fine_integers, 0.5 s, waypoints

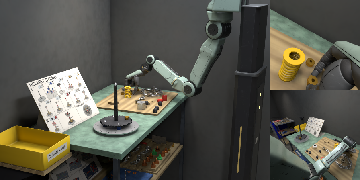R 671 -30 31, 3 18 -98, 100 8 4, 10, tips 20 35 148, 21 76 150, 8 53 77, -13 50 69. Camera -607 2163 763, 48 -84 -27, -87 -49 0
67057,-2998,3132,-20555,-22306,-2256,985,1987,3535,14799,2112,7551,14981,835,5308,7723,-1326,4963,6892

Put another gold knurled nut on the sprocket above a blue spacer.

66346,-1571,9838,-19527,-23035,-2239,0,2071,4341,14626,2194,6965,14837,832,5382,7598,-1427,5199,6717
